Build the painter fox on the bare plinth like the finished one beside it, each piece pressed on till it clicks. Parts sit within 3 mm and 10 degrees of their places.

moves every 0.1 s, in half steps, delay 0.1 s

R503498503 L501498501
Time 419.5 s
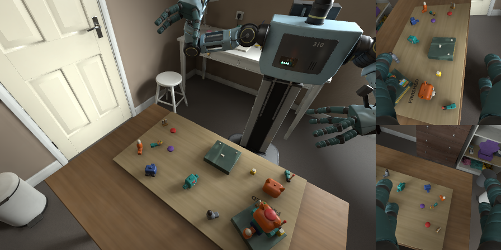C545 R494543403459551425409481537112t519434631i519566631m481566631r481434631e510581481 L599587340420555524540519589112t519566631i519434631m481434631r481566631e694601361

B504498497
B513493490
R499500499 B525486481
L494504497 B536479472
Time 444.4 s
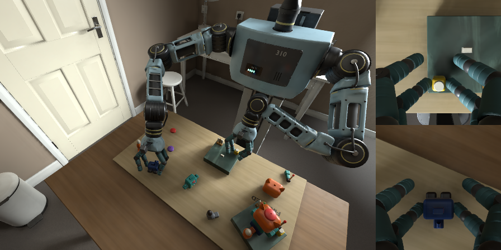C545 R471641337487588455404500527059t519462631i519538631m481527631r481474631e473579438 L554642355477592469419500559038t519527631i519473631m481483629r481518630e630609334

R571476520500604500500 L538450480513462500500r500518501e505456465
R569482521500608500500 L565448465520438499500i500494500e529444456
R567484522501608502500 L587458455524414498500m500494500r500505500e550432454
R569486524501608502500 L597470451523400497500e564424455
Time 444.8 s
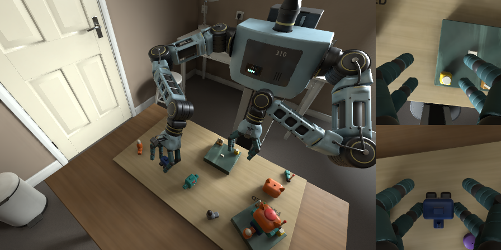C545 R481637341466589469433501575059t519462631i519538631m481527631r481474631e476579430 L559635353482594471410496544063t519540631i519461631m481462631r481538631e631603328

R567488525503608503500 L601482453519390495500e566418461
R567490525501608502500e555512416 L599488457516386492500e566414467
R567492525503608500500e556490417 L598492461511386491500e564412474
R566492524503608500500e552466421 L597494464505384488500e561418483
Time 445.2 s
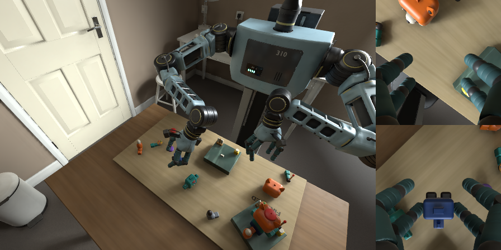C545 R492635345454588495490501600059t519462631i519538631m481527631r481474631e483581417 L575631345499597477401496485064t519540631i519460631m481460631r481540631e642590321

R569492524503610500500e551452427 L597496467500384484500e559432493
R569492524503610500500e549448437 L597498467496386483500e558448501
R570492523503610500500e547450446 L596502468490394482500e560466510
R570494523502608499500e538454458 L591506469488406482500
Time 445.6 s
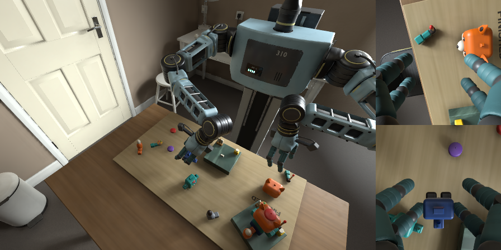C545 R503634350459588523551501586059t519462631i519538631m481527631r481474631e491575405 L592631339519597485432502427064t519540631i519460631m481460631r481540631e652577320

R573494520502608499500e535450466 L578512475487428485500
R576494520502610499500e525460477 L559514480490450488500
R579494518502610499500 L535510489494472492500
R582496518502610499500
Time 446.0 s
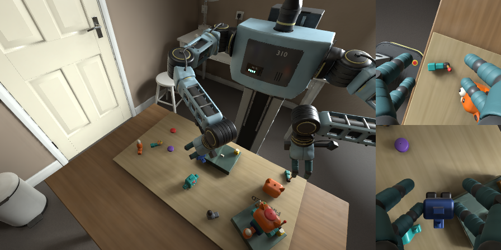C545 R517634354484588544595501532059t519462631i519538631m481527631r481474631e497566398 L607633334534594492474500403064t519540631i519460631m481460631r481540631e663575323

R586500520500608497500 L504502502499496498500
R589500520500604497500 L500500503
R585502518500592497500
R580504515502578496500
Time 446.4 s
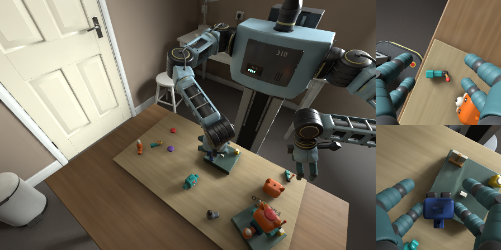C545 R530634356509589546598501479059t519462631i519538631m481527631r481474631e495568400 L608633333535593492478500402064t519540631i519460631m481460631r481540631e663575323

R561512512502556496500
R540518508500536497500
R519514505500520497500
hold
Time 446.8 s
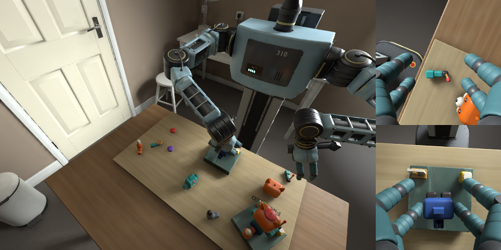C545 R542636358525588539583501445059t519462631i519538631m481527631r481474631e493570402 L608633333535593492478500403064t519540631i519460631m481460631r481540631e663575323

R503502503
hold
hold
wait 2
R497500503 L498498504
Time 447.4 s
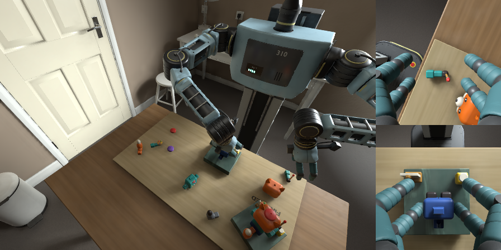C545 R543637358528588539581500442059t519462631i519538631m481527631r481474631e492571403 L608633333535593492478500403064t519540631i519460631m481460631r481540631e663575323

hold
hold
R498498504
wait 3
R497502503
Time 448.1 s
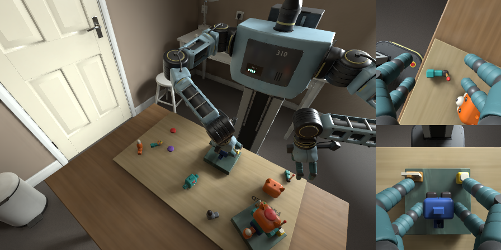C545 R543637358528588539581500442059t519462631i519538631m481527631r481474631e492571403 L608633333535593492478500403064t519540631i519460631m481460631r481540631e663575323

R494506502
R494508502498500501500
R497508503
R500510503
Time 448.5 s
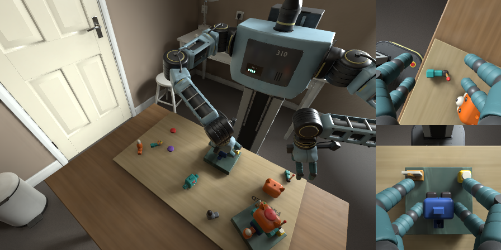C545 R542638358528588538581500441059t519462631i519538631m481527631r481474631e492571403 L608633333535593492478500403064t519540631i519460631m481460631r481540631e663575323

R500512503
R500516503
R501518504
R501520504
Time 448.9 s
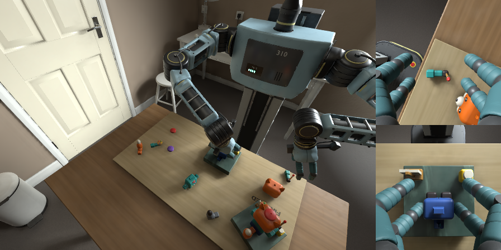C545 R542640358527588538581500442059t519462631i519538631m481527631r481474631e492572403 L608633333535593492478500403064t519540631i519460631m481460631r481540631e663575323

R501518507
R501516507
hold
R500500503
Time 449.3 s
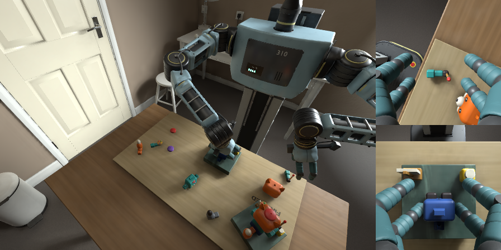C545 R542642358527589537581500442059t519462631i519538631m481527630r481474630e492573403 L608633333535593492478500403064t519540631i519460631m481460631r481540631e663575323

R498490501 L497498503
R498488501
R498488501
hold
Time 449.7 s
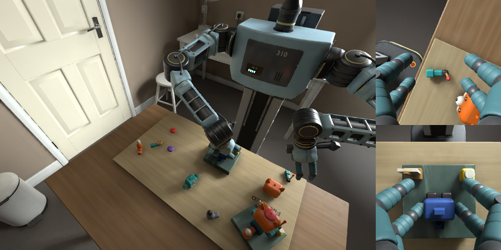C545 R542641358527588538581500442059t519462631i519538631m481527630r481474630e492573403 L607633333535593492478500403064t519540631i519460631m481460631r481540631e663575323

R500490503
R500490503
hold
hold
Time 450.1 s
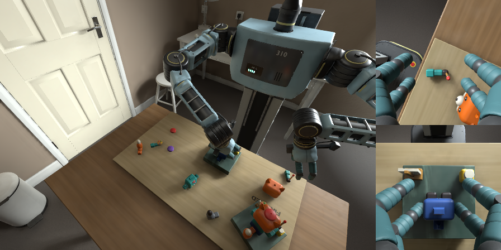C545 R542641358528588538581500441059t519462631i519538631m481527631r481474631e492573403 L607633333535593492478500403064t519540631i519460631m481460631r481540631e663575323

hold
R498496501m500491498r500508498
R500498503m500501500r500501500
R500500503t500498500i500502500m500502500r500498500
R500496503t500495500i500505500m500504500r500496500
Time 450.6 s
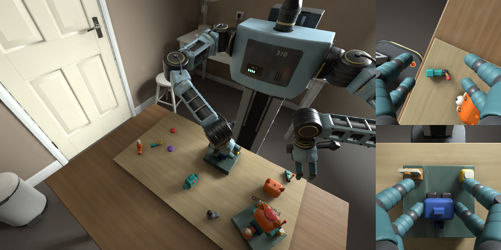C545 R542640358528588538581500442059t519462631i519538631m481528631r481473631e492573403 L607633333535593492478500403064t519540631i519460631m481460631r481540631e663575323

R500480503t500496500i500504500m500504500r500496500
R495462504500498500500t500499500i500501500m500505500r500496500
R475452505497496500500t500501500i500499500m500509500r500490500
R449452508496492501500
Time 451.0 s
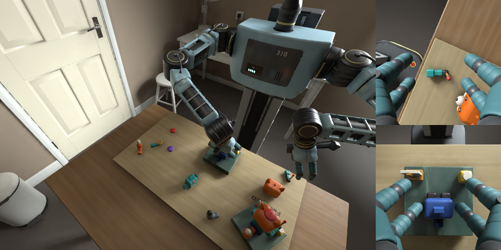C545 R542637358527588538581500442067t519459631i519541631m481533631r481468631e491570404 L608633333535593492478500403064t519540631i519460631m481460631r481540631e663575323

R411460511490484500500
R376468516486478501500
R350480519481470502500
R340488520480464504500
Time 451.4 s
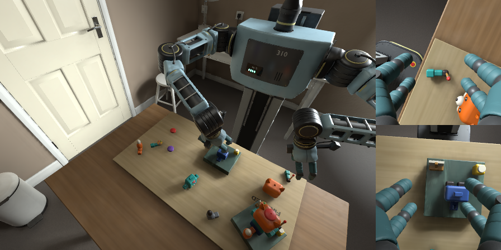C545 R529631359524590535585497448065t519459631i519541631m481539631r481461631e486567409 L608633333535593492478500403064t519540631i519460631m481460631r481540631e663575323

R335494519478460505500
R333498520478458508500
R332502519479456509500
R332506519479456509500
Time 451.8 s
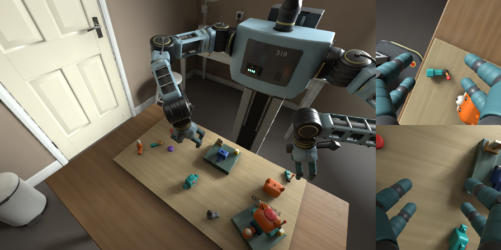C545 R498629362515595527596493471065t519459631i519540631m481539631r481460631e477564423 L607633333535593492478500403064t519540631i519460631m481460631r481540631e663575323

R332508519482458510500
R335510519483460511500
R345512516486466511500
R362516515489472509500
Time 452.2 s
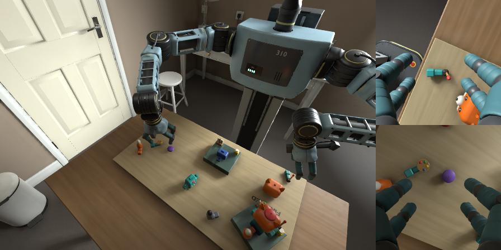C545 R473630365506598520600495493065t519459631i519540631m481539631r481460631e474564429 L607633334535593492478500403064t519540631i519460631m481460631r481540631e663575323

R392516511494480508500
R424516508495486507500
R457512504
hold
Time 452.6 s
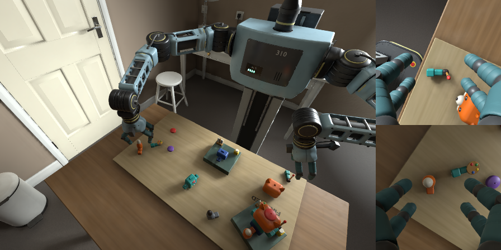C545 R452633366500599516600499507065t519459631i519540631m481539631r481460631e474565430 L607633334535593492478500403064t519540631i519460631m481460631r481540631e663575323

hold
hold
hold
hold
hold
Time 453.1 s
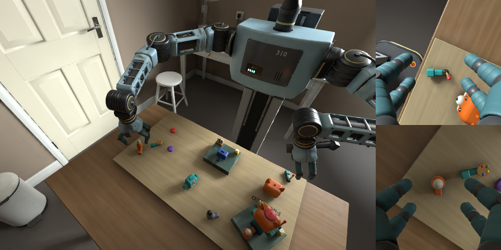C545 R450634366499599515600500508065t519459631i519540631m481539631r481460631e474565430 L607633334535593492478500403064t519540631i519460631m481460631r481540631e663575323

R504498502
hold
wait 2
R501514502t500506500i500494500m500494500r500506500
R500532503500502500500t500512500i500488500m500488500r500512500
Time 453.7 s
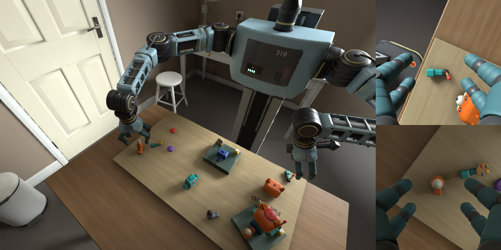C545 R451634366499599515600500508063t519461631i519539631m481538631r481461631e474566430 L607633334535593492478500403064t519540631i519460631m481460631r481540631e663575323

R500554503t500512500i500488500m500488500r500512500
R500564503500504500500t500504500i500496500m500497500r500503500
R500560503t500508498i500487497m500487497r500513497e508522481
R501550502t500504500i500495500m500496500r500504500
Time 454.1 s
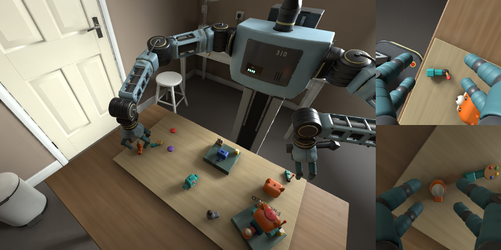C545 R450643366499599516600500507043t519471631i519530631m481529631r481471631e474569429 L607633334535593492478500403064t519540631i519460631m481460631r481540631e663575323

R501538502t500510498i500484496m500485496r500516496
R501528502t500500501i500501501m500502501r500499501
R503516503
Rm500506502
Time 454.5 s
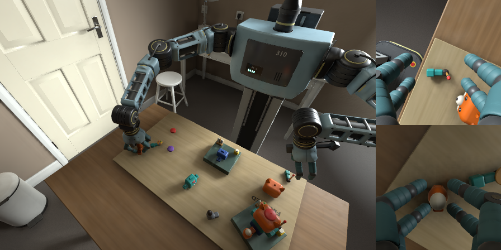C545 R450649366499599516600500506027t519477630i519520630m481521629r481480630e475571427 L607633334535593492478500403064t519540631i519460631m481460631r481540631e663575323

hold
R501500502
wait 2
R501498502m500493502r500507502
Rm500484495r500516495
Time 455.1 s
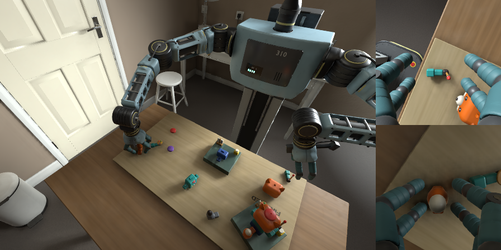C545 R451650366499599515600500506034t519475631i519525631m481525631r481476631e476572427 L607633334535593492478500403064t519540631i519460631m481460631r481540631e663575323

Rm500483495r500517495
Rm500484494r500516494
Rm500484493r500516493
hold
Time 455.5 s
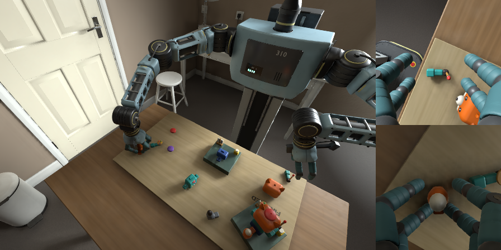C545 R451650366499599515600500506034t519475631i519525631m481514629r481487629e476572427 L607633334535593492478500403064t519540631i519460631m481460631r481540631e663575323

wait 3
R508480501500494500500
R519462498500482500500
R549448493500460500500
R581446488502436499500
